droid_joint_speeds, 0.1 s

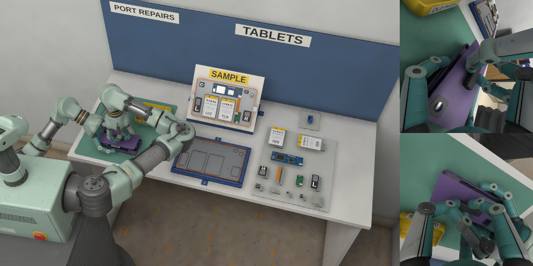R joints 77 37 -72 116 133 -132 44, 433 -157 49, 0 0 -100, 14 99 0, 16, tips 0 -21 144, 12 5 145, -13 4 145. L joints 36 0 -31 96 -141 105 -80, 434 -148 25, -16 -86 -48, -10 -47 88, 86, tips 0 60 146, 42 -17 146, -44 -17 145. Torso joints 257. Base. Camera -601 -634 1499, 60 10 -79, 16 -99 0

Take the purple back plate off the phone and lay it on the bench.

[0.06, 0.01, -0.01, 0.00, 0.06, 0.00, 0.00, 0.83, 0.000, 0.000, 0.000, 0.000, 0.000, 0.000, 0.014, 0.010, -0.002, 0.05, -0.03, -0.01, 0.05, -0.03, 0.04, 0.08, 0.22, 0.000, 0.015, 0.000, 0.018, -0.030, -0.004, -0.019, -0.023, -0.004, 0.000, 0.000, 0.000, 0.00]
